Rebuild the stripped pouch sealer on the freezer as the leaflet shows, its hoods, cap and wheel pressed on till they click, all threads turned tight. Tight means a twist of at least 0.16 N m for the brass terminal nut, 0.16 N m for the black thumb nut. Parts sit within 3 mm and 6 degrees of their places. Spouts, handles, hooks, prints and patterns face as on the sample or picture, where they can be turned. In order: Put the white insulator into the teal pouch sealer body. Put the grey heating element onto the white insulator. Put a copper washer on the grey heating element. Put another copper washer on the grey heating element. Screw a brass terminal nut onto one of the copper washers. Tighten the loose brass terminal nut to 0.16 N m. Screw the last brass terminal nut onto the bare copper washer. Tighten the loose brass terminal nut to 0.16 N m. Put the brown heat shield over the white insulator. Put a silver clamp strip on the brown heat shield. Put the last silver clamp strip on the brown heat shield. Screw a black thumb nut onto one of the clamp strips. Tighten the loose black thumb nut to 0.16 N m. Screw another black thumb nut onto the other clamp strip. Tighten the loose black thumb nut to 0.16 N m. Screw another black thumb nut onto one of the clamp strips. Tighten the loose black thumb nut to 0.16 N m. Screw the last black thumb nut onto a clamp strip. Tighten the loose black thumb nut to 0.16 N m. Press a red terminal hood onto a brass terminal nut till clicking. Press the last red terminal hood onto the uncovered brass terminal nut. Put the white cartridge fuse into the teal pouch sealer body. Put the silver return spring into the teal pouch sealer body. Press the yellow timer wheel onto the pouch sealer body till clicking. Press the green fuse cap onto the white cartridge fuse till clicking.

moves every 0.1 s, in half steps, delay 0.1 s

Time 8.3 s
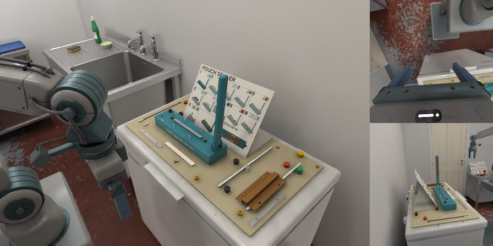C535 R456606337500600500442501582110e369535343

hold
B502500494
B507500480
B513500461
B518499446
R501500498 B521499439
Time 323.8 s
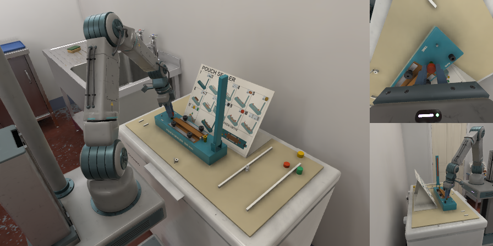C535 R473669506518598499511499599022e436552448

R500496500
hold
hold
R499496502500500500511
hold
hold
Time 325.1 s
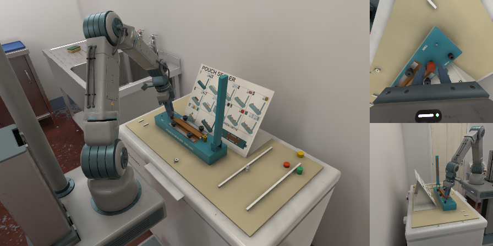C535 R473664505518598499510500599033e436550445

R526480435495476504500
R535490414495470504500
R539496402495466504500
R539500397495466504500
R539502397495466504500
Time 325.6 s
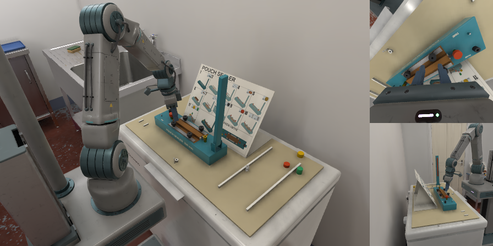C535 R482661482515599499482504598033e442541429

R541504398495466504500
R541506398495466504511
R543510400495466504500
R543510400495466504500
R546510402495466504500
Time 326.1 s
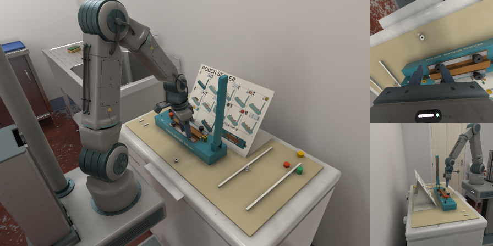C535 R493663455512599499452507587044e448537415

R549512404496466502500
R553514405496464502500
R558514409496462502500
R564514418496462502500
R569514427495462504500
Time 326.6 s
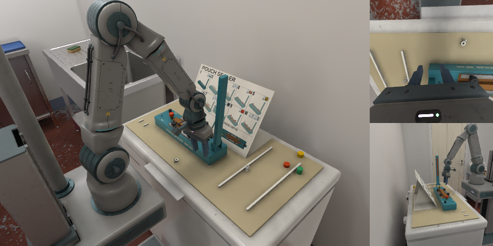C535 R508667430510600499426508566044e457537408

R574514441495460504500
R580516453496460502500
R587516467499462502500
R593516479498462503500
R596516492496462502500
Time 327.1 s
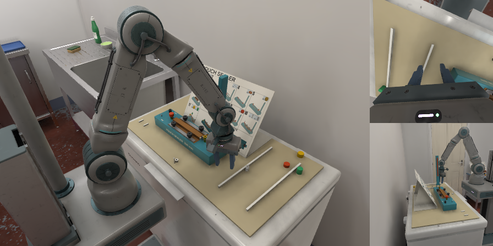C535 R531671418507600499407507535044e475544405

R600514503499462502500
R603512512499462502500
R606512519498462503500
R604514528498462503500e569556512
R603512532500464503500
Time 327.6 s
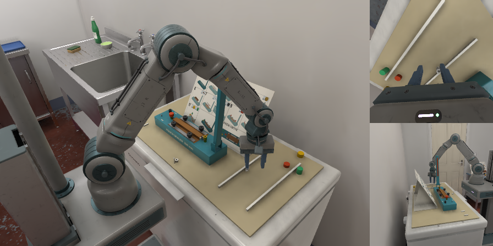C535 R562675423503600499400503496044e494557405

R602510534500464503500
R598510533499466502500
R588512533500470500500
R573512529502474501500
R554512521502480501500
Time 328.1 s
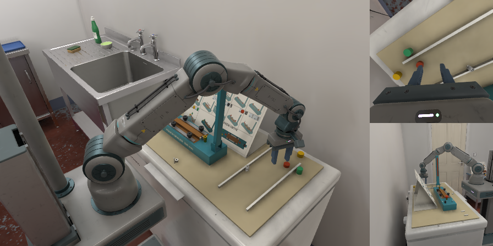C535 R585678431500600499405500468044e510576407

R538514516500486500500
R518510509
hold
R500498500
hold
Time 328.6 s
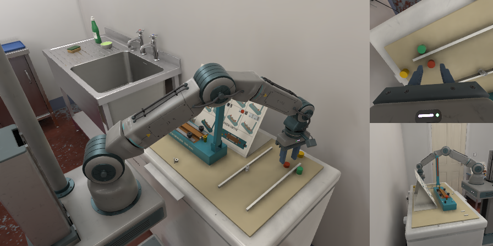C535 R588679433501600499407500464044e514582408

hold
hold
hold
R501512498
R501526498
R501530498
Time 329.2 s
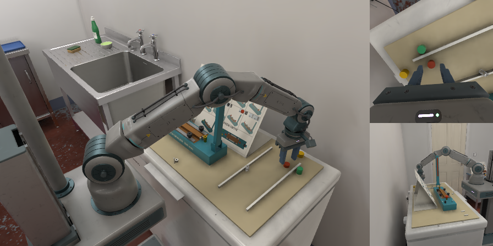C535 R589683433501600499407500464044e515583408

R500526500
R500520500
R500512500
hold
hold
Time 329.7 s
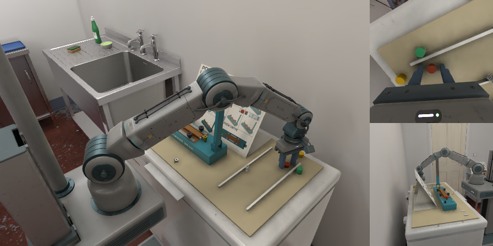C535 R589686432501600499407500464044e516585409

R500500500500500500467
hold
hold
hold
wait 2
R492486497
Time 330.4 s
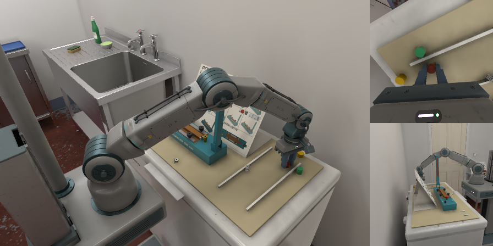C535 R589686432501600499407500464022e516585409

R482472494
R459468484500502500500
R436476475
R417478471500504500500
R407478471
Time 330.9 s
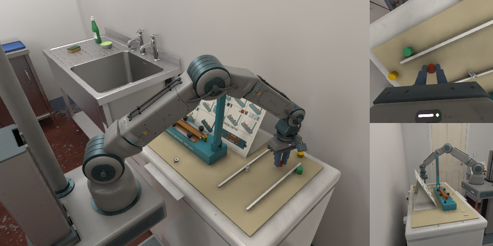C535 R573679427501600500406501466022e507571405

R403480470499502502500
R402484471500502503500
R399484475
R398484479500502500500
R398486483
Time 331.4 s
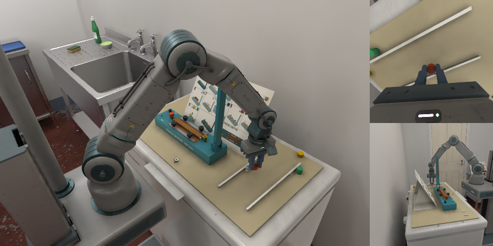C535 R546675420502600500405501468022e491553401

R398486489
R399486495499498502500
R398486499499496502500
R397488508499496502500
R400486517500496503500
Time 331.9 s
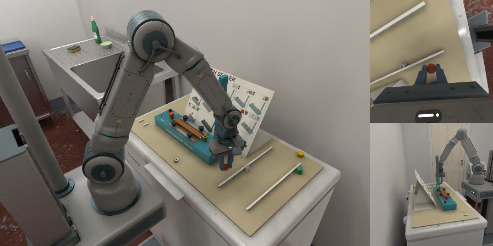C535 R521672420501600499406501466022e473542400

R405486534502492501500
R411486549500492500500
R426484565499492502500
R445484581499492502500
R466484592502494501500
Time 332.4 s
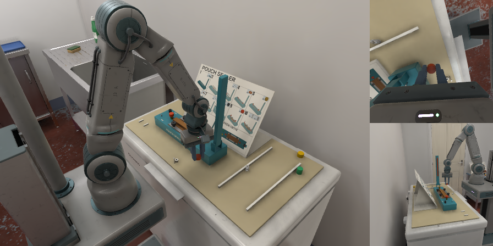C535 R499668434501600499409501459022e460537404

R488482596502500501500
R518480593500510500500
R542480581500518500500
R551486558502524501500
R550496537502524501500
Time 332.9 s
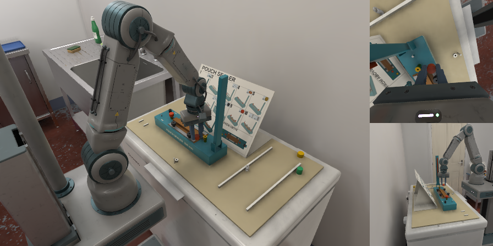C535 R506663458500600499404500472022e464540412

R538508519501518498500
R526518509501512498500
R512514504
hold
hold
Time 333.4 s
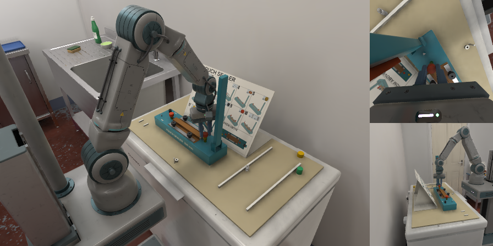C535 R510665460501600500402501479022e469543415

hold
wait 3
R500502500
R500506500
R500508500
R500510500
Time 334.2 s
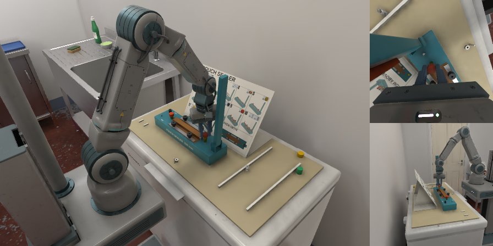C535 R510666460501600500402501479022e470544416

R500512500
R500512500
R500508500
hold
hold
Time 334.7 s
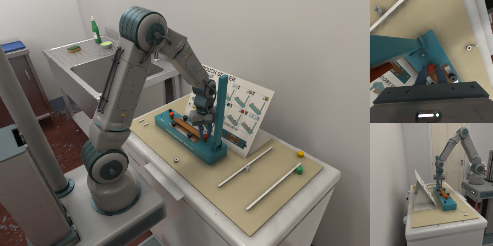C535 R510668460501600500402501479022e471544417

R500508500
R500512500
R500518500
R500526500
R500530500
R500534500
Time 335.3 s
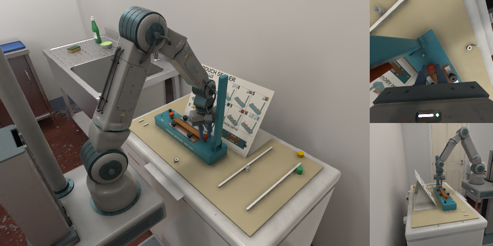C535 R510669460501600500402501479022e471545417

R500532500497500500500
hold
hold
R500522500
R500512500
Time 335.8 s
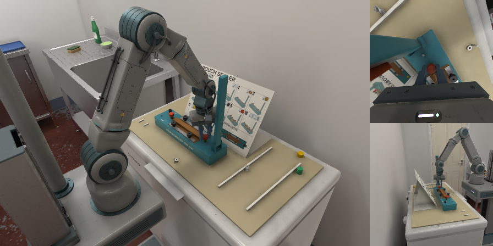C535 R510669460502600500402502479022e471545417

R500504500
R500498500
R500496500
hold
hold
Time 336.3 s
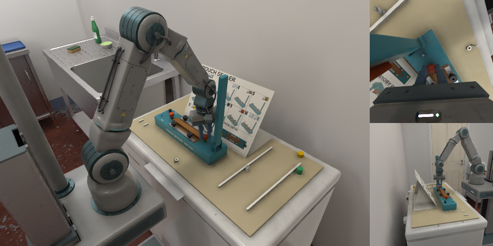C535 R510669460501600499402501479022e471545417

R500496500500500500511
hold
hold
hold
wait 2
R500482500
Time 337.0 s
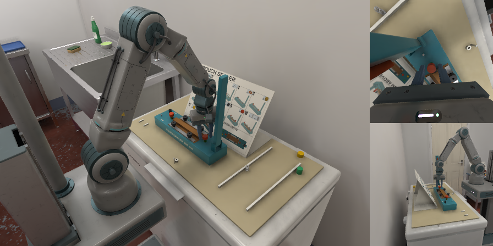C535 R510668460501600499402501479033e470544417

R497464498502496501500
R471466488502478504500
R444482475502458507493
R428502466506440509500
R421520459510432510500
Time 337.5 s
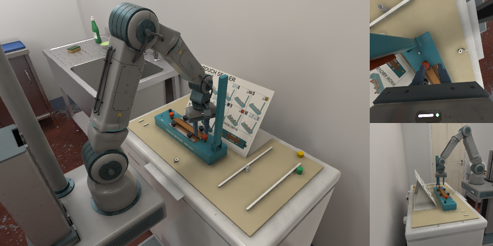C535 R502662456498600501409498458026e464540409

R421536456510430510500
R424544461508432509500
R434538468510438507500
R446528472511448506500e507502490
R460524477508464506500e510504497
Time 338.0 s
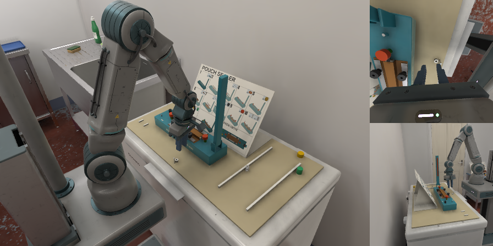C535 R483672446488599505450498413026e464539404

R474524485505476504500e517508500
R489516494502488501500
hold
R500500500500500500500
R500500500
